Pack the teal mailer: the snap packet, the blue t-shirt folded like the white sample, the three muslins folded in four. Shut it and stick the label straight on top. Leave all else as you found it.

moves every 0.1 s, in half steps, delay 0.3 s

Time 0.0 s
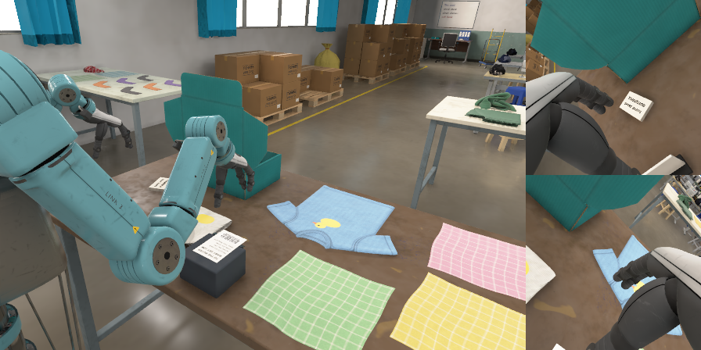C525 R483607454500600500556500583096t515488623i521606624m504606625e454593371 L386601510500600500444500417096t515512623i521394624m504394625e318592463

hold
E501510
E503535
E505564
E507583
E506580
E504555
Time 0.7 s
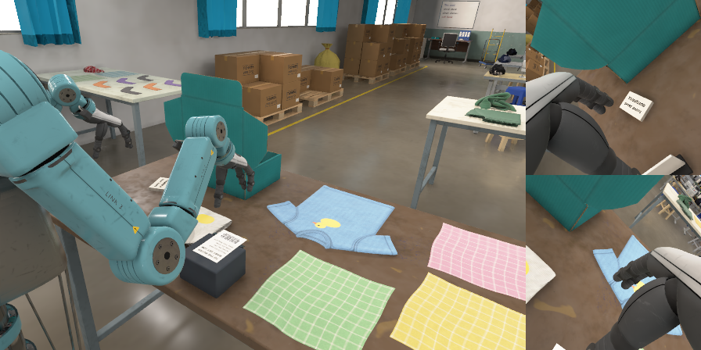C525 R483607454500600500556500583096t515488623i521606624m504606625e454593371 L386601510500600500444500417096t515512623i521394624m504394625e318592463

hold
hold
hold
hold
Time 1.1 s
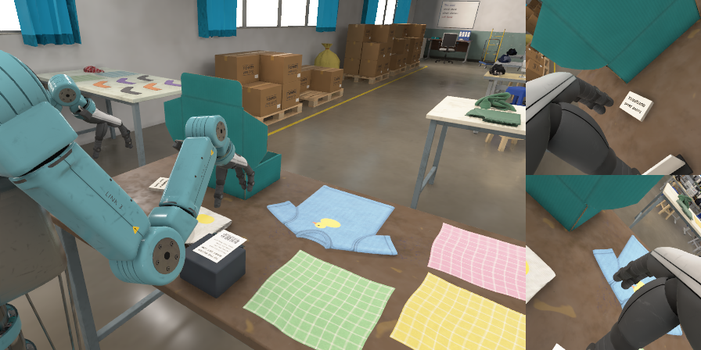C525 R483607454500600500556500583096t515488623i521606624m504606625e454593371 L386601510500600500444500417096t515512623i521394624m504394625e318592463

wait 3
B500504500
B500512500
B500521500
B500530500
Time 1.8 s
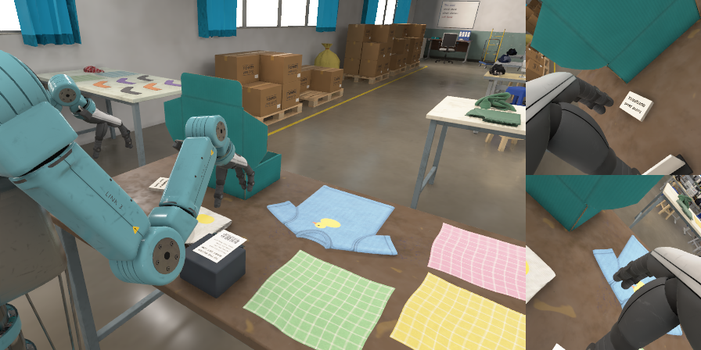C525 R483607454500600500556500583096t515488623i521606624m504606625e454593371 L386601510500600500444500417096t515512623i521394624m504394625e318592463

B500539500
B500546500
B500552500
B500557500
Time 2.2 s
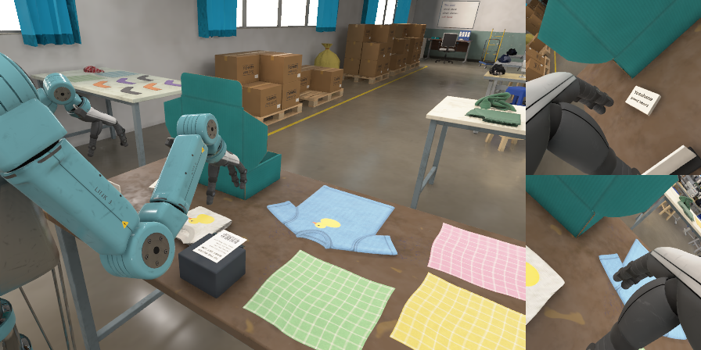C525 R476607458500600500556500583096t515488623i521606624m504606625e447593376 L379601515500600500444500417096t515512623i521394624m504394625e311592467

B500562500
B500566500
B500568500
B500568500
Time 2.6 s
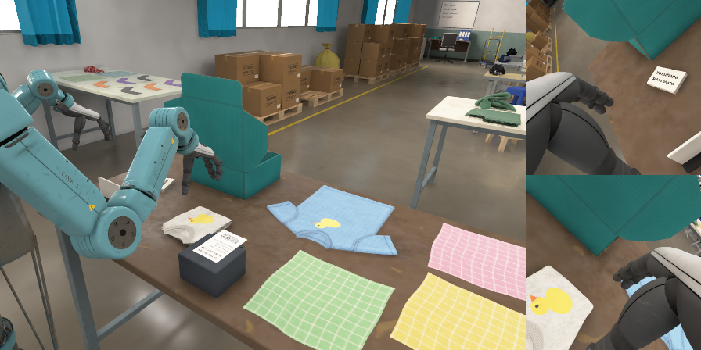C525 R457607471500600500556500583096t515488623i521606624m504606625e429593389 L361601527500600500444500417096t515512623i521394624m504394625e293592480

B500568500
B500566500
B500564500
B500560500
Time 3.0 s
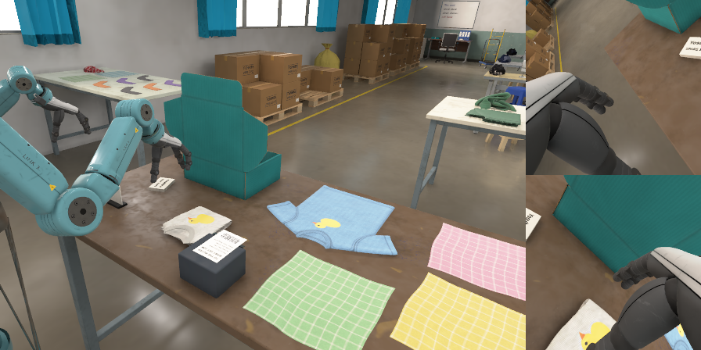C525 R432607487500600500556500583096t515488623i521606624m504606625e404593405 L336601544500600500444500417096t515512623i521394624m504394625e268592496

B500555500
B500548500
B500542500
B500534500
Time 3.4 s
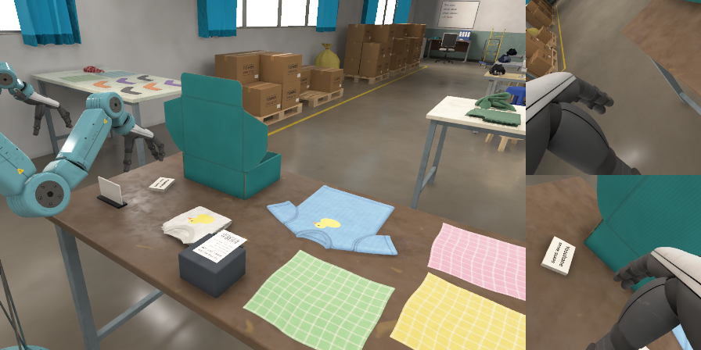C525 R409607503500600500556500583096t515488623i521606624m504606625e380593421 L312601560500600500444500417096t515512623i521394624m504394625e244592512

B500526500
B500517500
B500508500
B500503498
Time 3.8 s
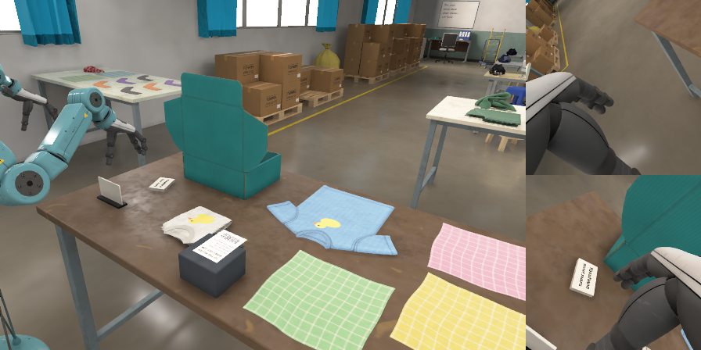C525 R393607514500600500556500583096t515488623i521606624m504606625e365593432 L296601571500600500444500417096t515512623i521394624m504394625e229592523

B500505493
B500511486
B500518479
B500524473
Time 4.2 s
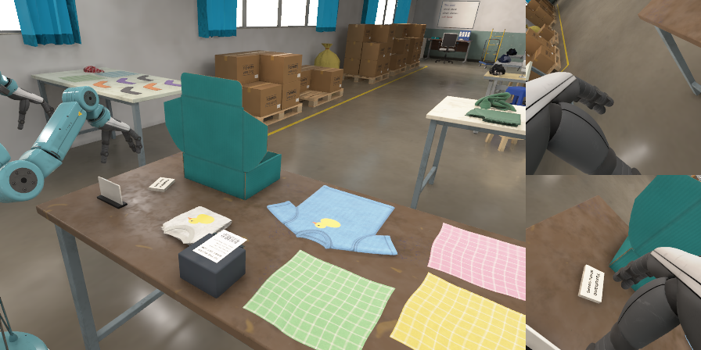C525 R389607516500600500556500583096t515488623i521606624m504606625e360593434 L293601573500600500444500417096t515512623i521394624m504394625e225592526

B501529466
B502534460
B502539454
B502543449
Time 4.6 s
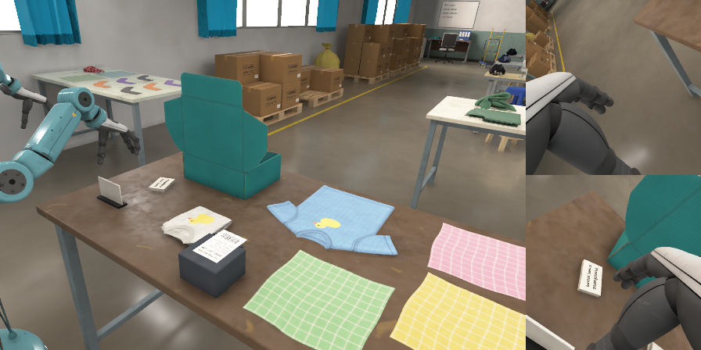C525 R387607513500600500561500579096t515488623i521606624m504606625e354593433 L295601576500600500439500421096t515512623i521394624m504394625e224592532

B502547443
B503551438
B503554434
B504557431
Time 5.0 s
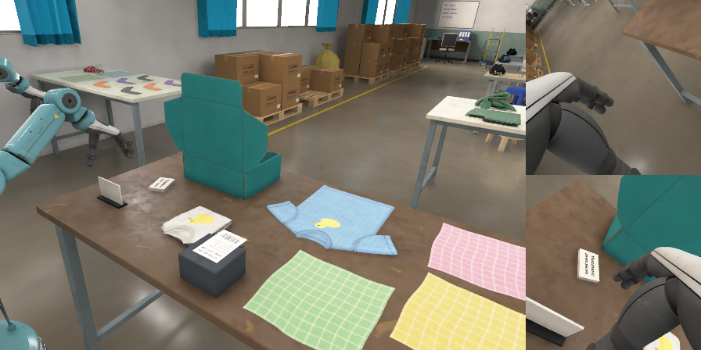C525 R383607507500600500571500570096t515488623i521606624m504606625e339593432 L300601581500600500429500430096t515512623i521394624m504394625e224592548

B504560427
B504563424
B505565421
B505567419
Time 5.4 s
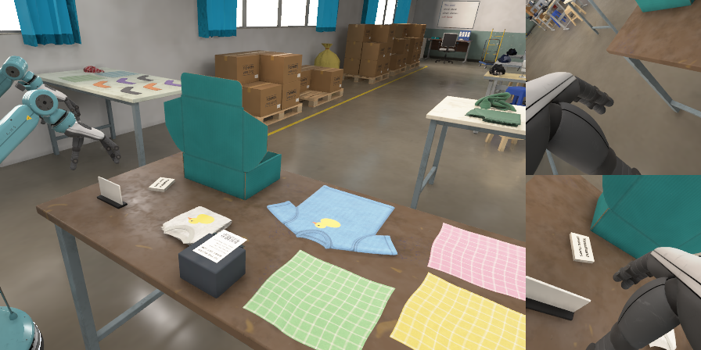C525 R375607498500600500584500555096t515488623i521606624m504606625e317593433 L308601588500600500416500445096t515512623i521394624m504394625e227592570

B505568418
B505569417
B505569417
B505568417
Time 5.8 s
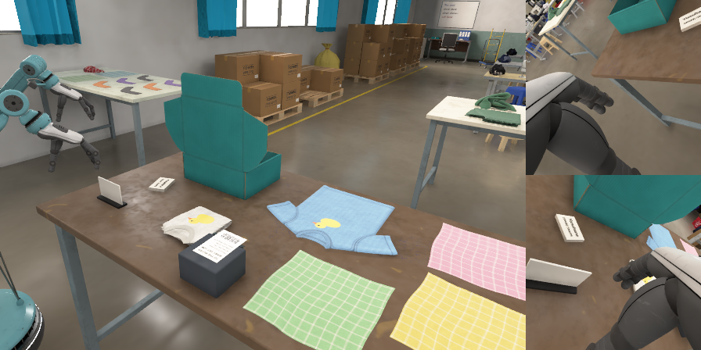C525 R363607490500600500594500533096t515488623i521606624m504606625e291593441 L320601593500600500406500467096t515512623i521394624m504394625e237592596

B506568418
B505567419
B505565421
B505563424
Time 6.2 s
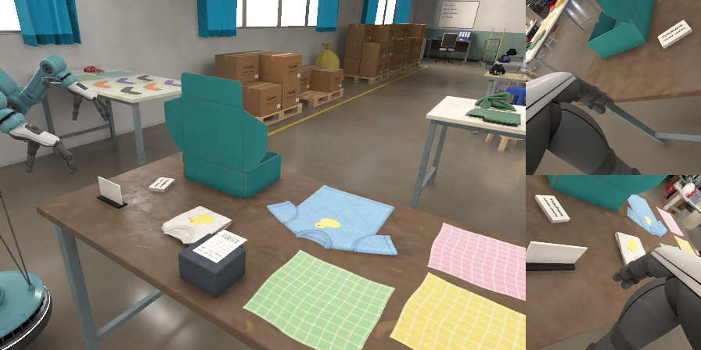C525 R349607485500600500600500508096t515488623i521606624m504606625e267593456 L333601596500600500400500492096t515512623i521394624m504394625e254592619

B504561427
B503558430
B503555433
B503551438
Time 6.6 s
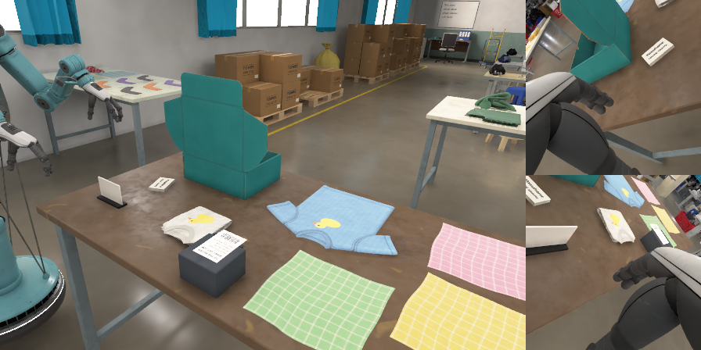C525 R335607484500600500599500484096t515488623i521606624m504606625e249593476 L347601595500600500401500516096t515512623i521394624m504394625e276592637

B503547443
B502543448
B502539453
B501534459
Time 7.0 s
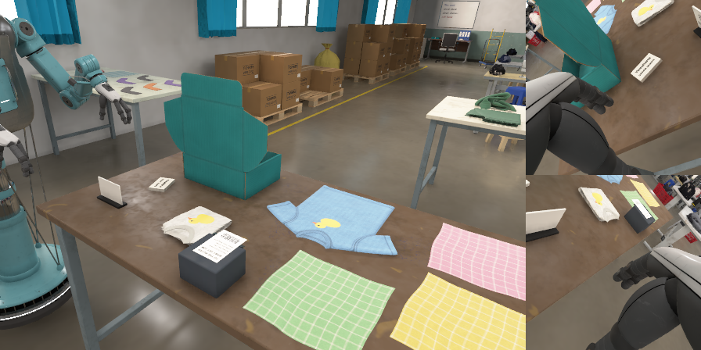C525 R323607485500600500593500464096t515488623i521606624m504606625e237593495 L357601592500600500407500536096t515512623i521394624m504394625e296592648

B501529465
B501523471
B500518478
B500513485
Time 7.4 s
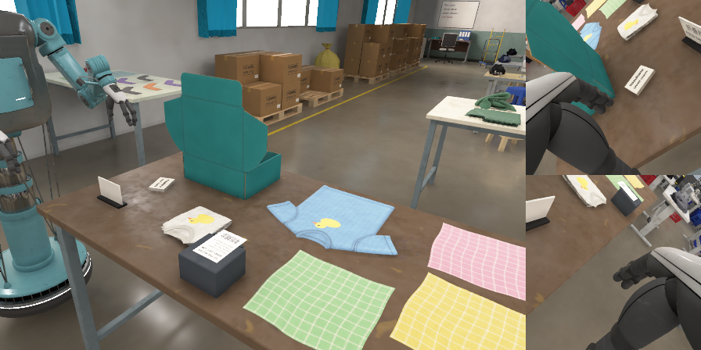C525 R315607488500600500587500450096t515488623i521606624m504606625e231593510 L365601588500600500413500550096t515512623i521394624m504394625e312592652

B500507492
B500504497
B500511500
B500525500
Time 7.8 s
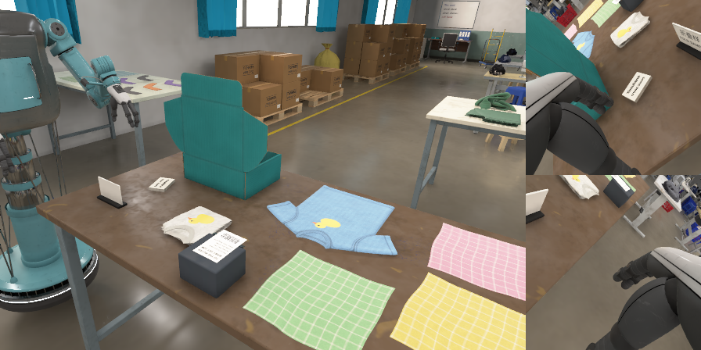C525 R311607490500600500583500444096t515488623i521606624m504606625e229593518 L368601586500600500417500556096t515512623i521394624m504394625e320592654

B500539500
B500550500
B500557500
B500559500
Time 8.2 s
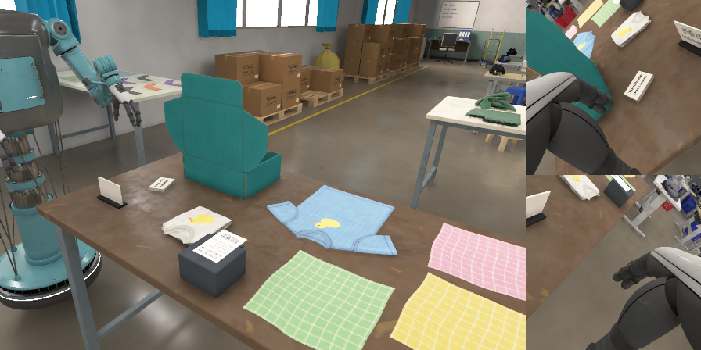C525 R313608493500600500583500444096t515488623i521606624m504606625e232593523 L370601589500600500417500556096t515512623i521394624m504394625e324592658

B500558500
B500553500
B500545500
B500533500
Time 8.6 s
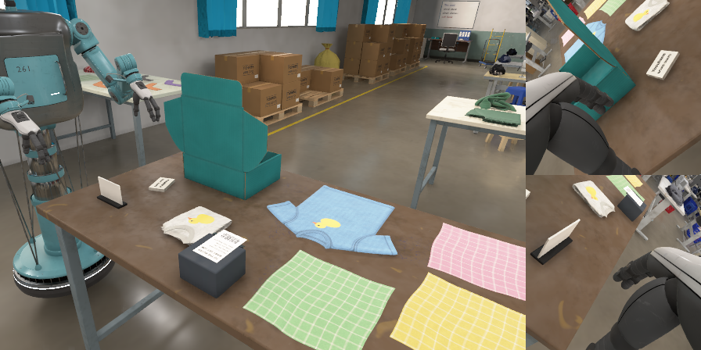C525 R327607513500600500583500444096t515488623i521606624m504606625e245593542 L384601610500600500417500556096t515512623i521394624m504394625e337592678

B500518500
B501507500
B507506500
B516515500
